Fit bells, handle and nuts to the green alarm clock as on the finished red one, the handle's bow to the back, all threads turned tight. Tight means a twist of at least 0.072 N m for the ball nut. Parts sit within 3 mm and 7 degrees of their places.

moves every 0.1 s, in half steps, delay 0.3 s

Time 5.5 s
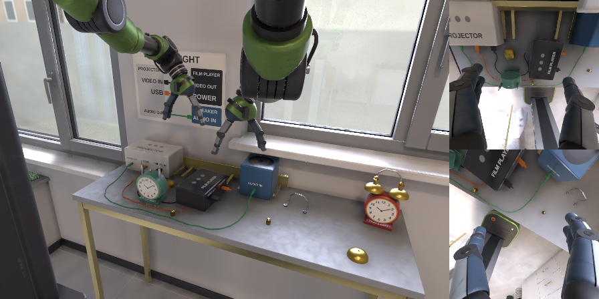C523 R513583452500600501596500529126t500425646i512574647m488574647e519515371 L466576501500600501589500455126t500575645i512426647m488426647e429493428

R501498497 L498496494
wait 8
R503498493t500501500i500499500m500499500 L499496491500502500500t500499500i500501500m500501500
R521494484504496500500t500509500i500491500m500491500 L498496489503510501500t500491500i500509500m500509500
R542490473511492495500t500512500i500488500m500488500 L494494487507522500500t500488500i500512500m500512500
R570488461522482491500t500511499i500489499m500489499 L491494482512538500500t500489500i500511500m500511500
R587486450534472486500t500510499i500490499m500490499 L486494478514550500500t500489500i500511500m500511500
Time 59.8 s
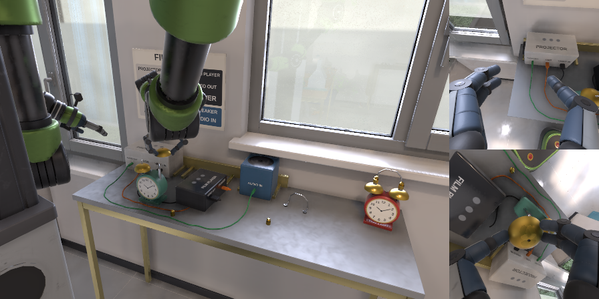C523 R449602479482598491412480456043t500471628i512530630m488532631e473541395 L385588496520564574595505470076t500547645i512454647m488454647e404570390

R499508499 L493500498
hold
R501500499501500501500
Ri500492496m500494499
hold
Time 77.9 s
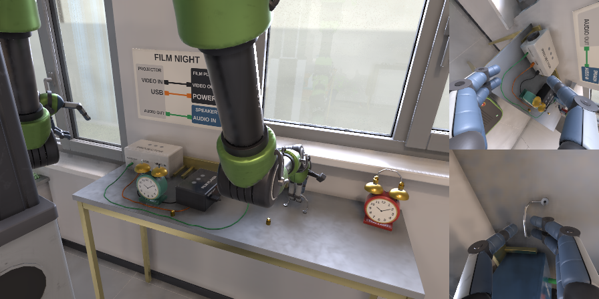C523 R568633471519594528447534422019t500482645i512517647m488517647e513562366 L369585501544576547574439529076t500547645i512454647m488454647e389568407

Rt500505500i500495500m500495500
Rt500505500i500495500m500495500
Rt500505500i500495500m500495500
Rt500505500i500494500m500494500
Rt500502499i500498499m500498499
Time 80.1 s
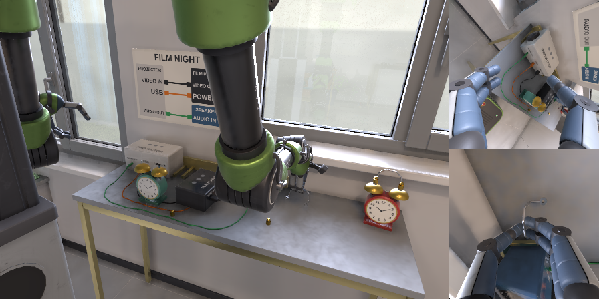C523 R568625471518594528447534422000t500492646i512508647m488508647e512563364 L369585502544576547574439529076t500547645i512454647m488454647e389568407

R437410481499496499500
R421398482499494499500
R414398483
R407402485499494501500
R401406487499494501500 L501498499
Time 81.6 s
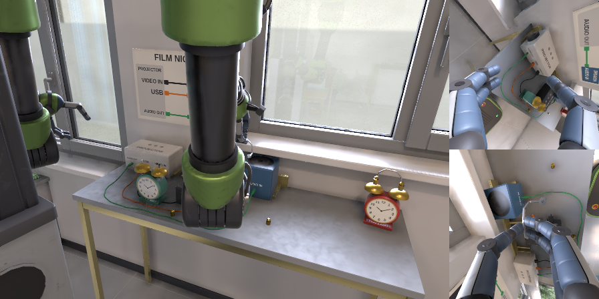C523 R513579465518594528455533417000t500492646i512508647m488508647e496567356 L369585502544576547574439529076t500547645i512454647m488454647e389568407

R367474510
R367482512499494501500
R367488515
R367494518500494500500
R368506522500494500500
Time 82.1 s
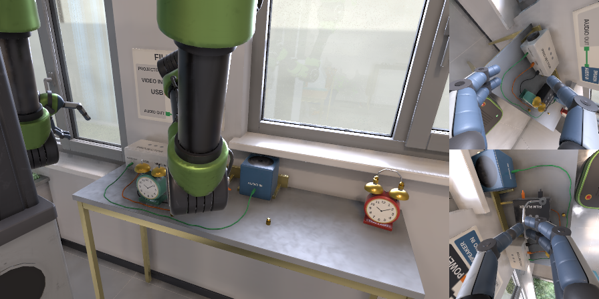C523 R485571467517595527458532415000t500492646i512508647m488508647e489565362 L369585502544576547574439529076t500547645i512454647m488454647e389568407

R370516527
R377532534499496501500
R388548540499496501500
R417566544
R447574546500496500500
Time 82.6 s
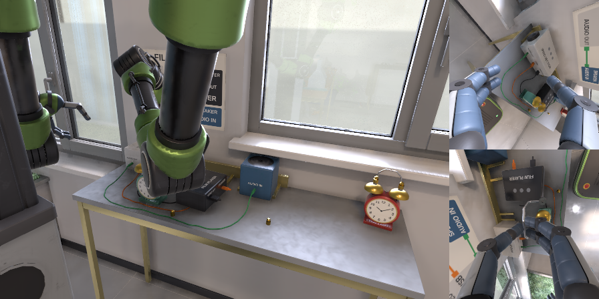C523 R456572473516595527461532413000t500492646i512508647m488508647e477560370 L369585502544576547574439529076t500547645i512454647m488454647e389568407

R477566536
R494552523
R503534509
R504522501
hold
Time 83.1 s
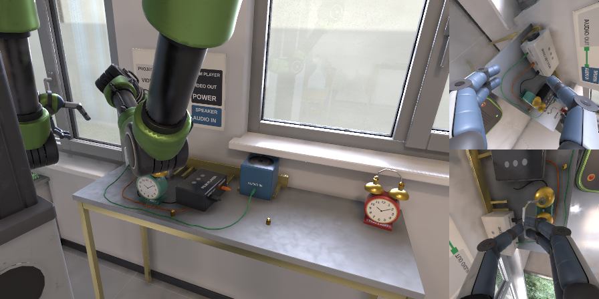C523 R441586482516595526464531412000t500492646i512508647m488508647e469553377 L369585502544576547574439529076t500547645i512454647m488454647e389568407

hold
hold
hold
hold
R500512497497502503500
R500524497494504506500
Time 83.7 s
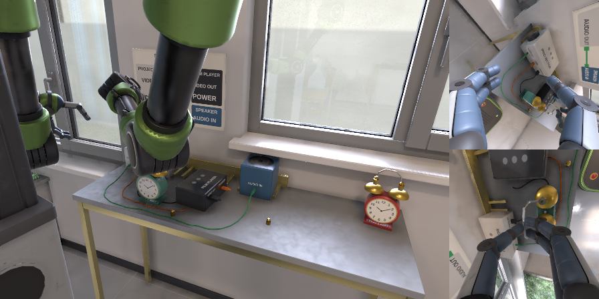C523 R442590483516595527464531412000t500492646i512508647m488508647e469553378 L369585502544576547574439529076t500547645i512454647m488454647e389568407

R499526499
R499518499
R500508497
hold
R501500496
hold
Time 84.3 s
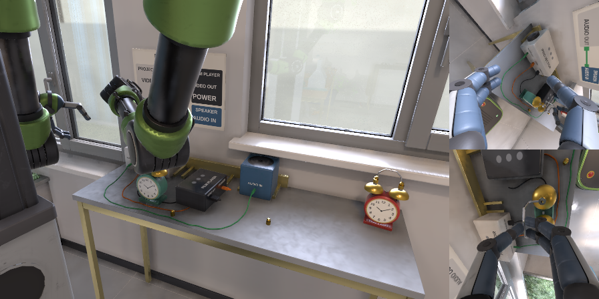C523 R442594483514596524461528412000t500492646i512508647m488508647e469553379 L369585502544576547574439529076t500547645i512454647m488454647e389568407

hold
R500500497
R500502497
R500506497
R500508497
R500510497
R501510499
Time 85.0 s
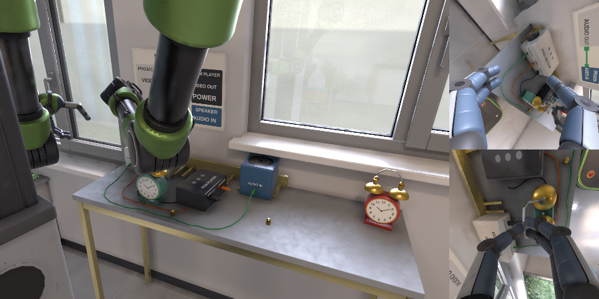C523 R442595483514596524461528412000t500492646i512508647m488508647e469553378 L369585502544576547574439529076t500547645i512454647m488454647e389568407

R501510499
R501510499
R500512497
R500512497
R501508496
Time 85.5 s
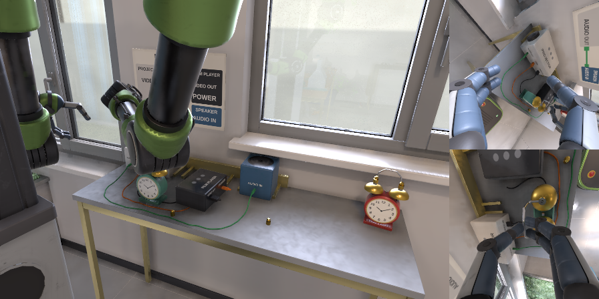C523 R442597483514596524461528412000t500492646i512508647m488508647e469553379 L369585502544576547574439529076t500547645i512454647m488454647e389568407

hold
R501500496
Rt500502499
hold
hold
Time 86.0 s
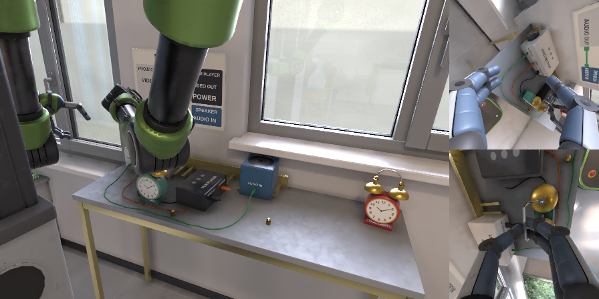C523 R442600483514596524461528412000t500495645i512505646m488505646e469553378 L369585502544576547574439529076t500547645i512454647m488454647e389568407

Rt500500499i500499500m500499500
Rt500493500i500505500m500505500
Rt500486501i500512501m500512501
Rt500485502i500514501m500514501
Rt500490501
hold
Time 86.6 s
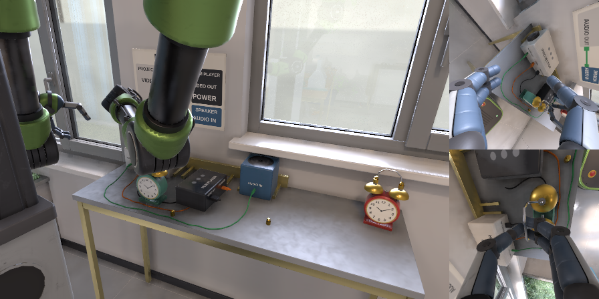C523 R442600483514596524461528412000t500492644i512507646m488507646e469553378 L369585502544576547574439529076t500547645i512454647m488454647e389568407

hold
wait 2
R497484494 L523496492500498503500
R500470489t500498500i500502500m500502500 L551496486501496507500
R517456478506502500500 L588496478503494514500
R544456465514508500500 L613494473504494521500
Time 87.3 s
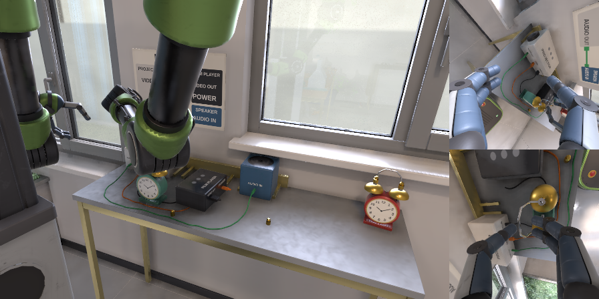C523 R442600483514596524461528412024t500479646i512520647m488520647e469553378 L369585502544576547574439529076t500547645i512454647m488454647e389568407

R583468450527520502500 L632492469501496521500
R610484443535534505500 L639492468496498516500
R621498444538546510500 L640492469484502501500
R617504451537554515500 L636494471475508486500
R604508457535558519500 L629496475468512470500
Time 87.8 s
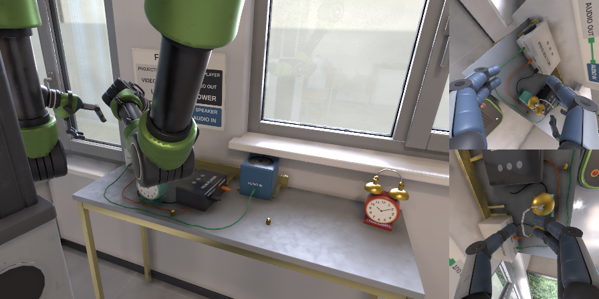C523 R447592479514594530458534416027t500477646i512522647m488522647e473558372 L387585498534580549579447531076t500547645i512454647m488454647e401570395

R595510460532558522500 L621498477464516460500
R587510463529558524500 L606498480465516459500
R585508464528558526500 L591496481469514463500
R580506467527558527500 L571496484479510473500
R575506468526558530500 L552496488488506481500
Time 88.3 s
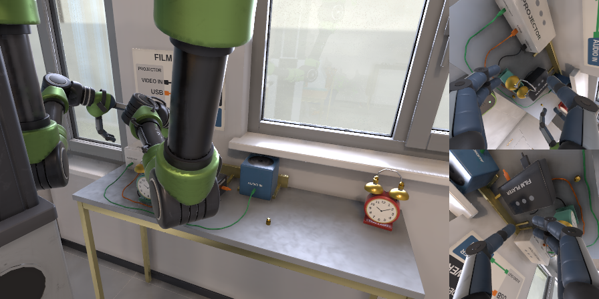C523 R471593469519586548427545449028t500477646i512522647m488522647e484566356 L416584492544584532576446536076t500547645i512454647m488454647e404570389

R571506470525558531500 L533498491
R568508470524558533500 L521498493497502494500
R565506473524556533500
R563506475524556536500
R560506475524556536500
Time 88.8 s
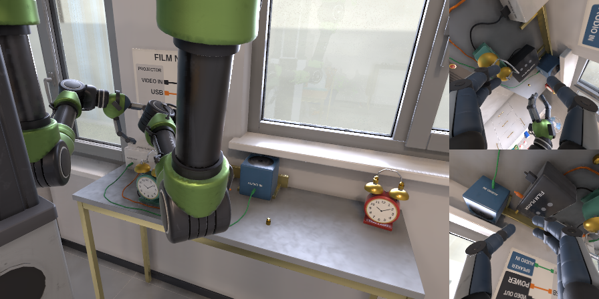C523 R489595462524580556406532494028t500477646i512522647m488522647e489568350 L432584489562577516567438540076t500547645i512454647m488454647e404570391

R560506475522556537500
R558506474522554537500
R557506475522554537500
R555506477522554537500
R554506478524554538500
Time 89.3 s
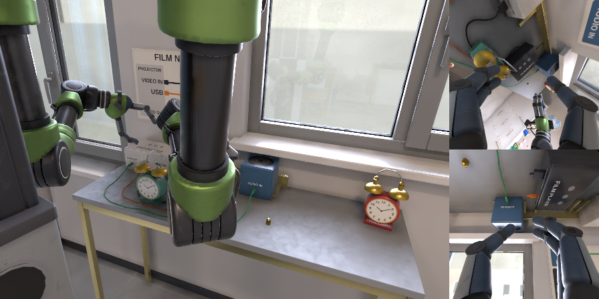C523 R502596457527576559407504538028t500477646i512522647m488522647e492568348 L433584489562577515567438540076t500547645i512454647m488454647e404570390

R554504478522554540500
R554506478522554540500
R554506478521554538500
R551506478521554538500
R551504478522554540500
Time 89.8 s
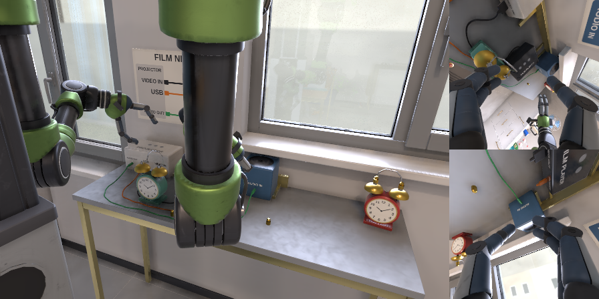C523 R514598453530574561433471568028t500477646i512522647m488522647e494569347 L433584489562577515567438540076t500547645i512454647m488454647e404570390

R550504479522554540500
R550504479524552538500
R550506479524552538500
R550504479524552538500
R547504479522554540500
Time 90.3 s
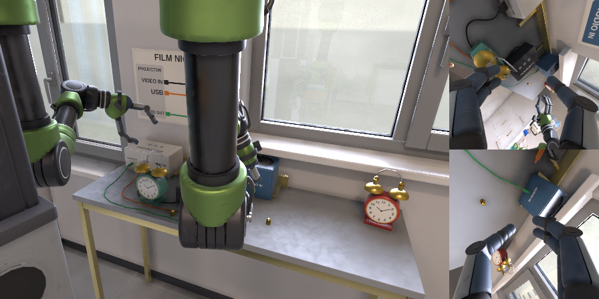C523 R526599448533573560477445580028t500477646i512522647m488522647e497569345 L433584489562577515567438540076t500547645i512454647m488454647e404570390

R547504479522554540500
R546506481524554538500
R547506479524554538500
R546504481524554538500
R546504481524552538500
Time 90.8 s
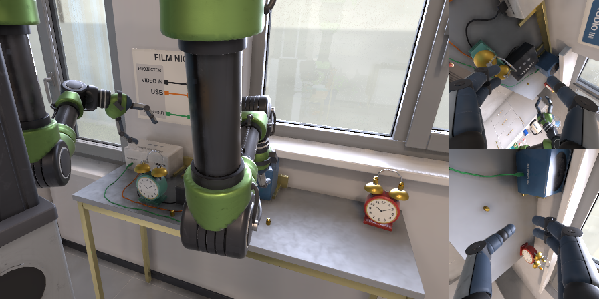C523 R536600444535573559526432569028t500477646i512522647m488522647e499569343 L433584489562577515567438540076t500547645i512454647m488454647e404570390

R547504482524552538500
R547504482525554537500
R546504481525554537500
R546506481525554537500
R546506481524554536500
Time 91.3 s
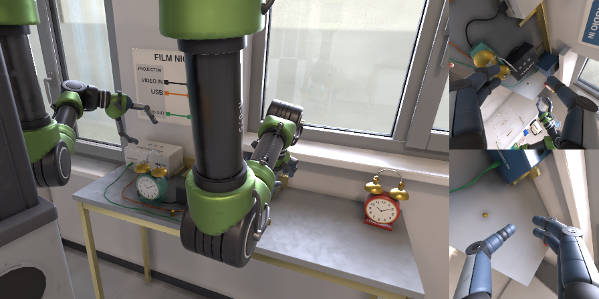C523 R546602441537573557567436538028t500477646i512522647m488522647e500570340 L433584488562577515567438540076t500547645i512454647m488454647e404570390

R546506481524554536500
R546504481524554536500
R546504481526554536500
R546504481526556536500
R546506481526556533500
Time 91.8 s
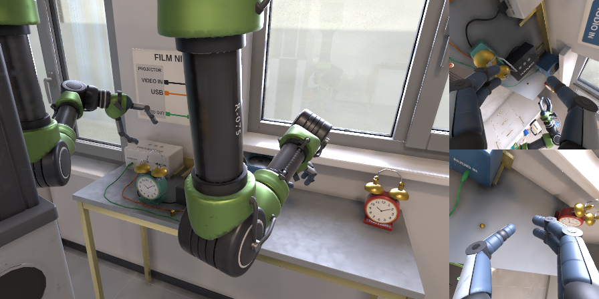C523 R556603437540574554589456495028t500477646i512522647m488522647e500570337 L433584488562577515567438540076t500547645i512454647m488454647e404570390

R546504481526556533500
R547504482526556533500
R548504481526556533500
R550506479526556533500
R550506479528556531500
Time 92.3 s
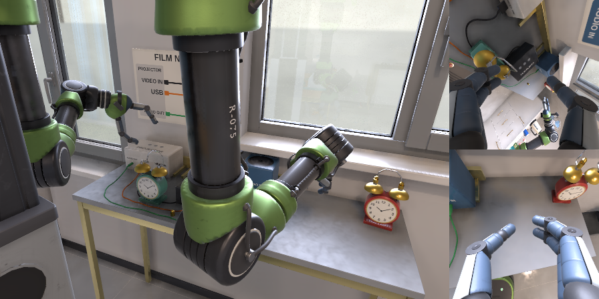C523 R566605433542575551586484452028t500477646i512522647m488522647e499570334 L433584488562577515567438540076t500547645i512454647m488454647e404570390

R550504479528556531500
R551504478528556531500
R555506477526556530500
R560506475528556529500
R563506475525552526500
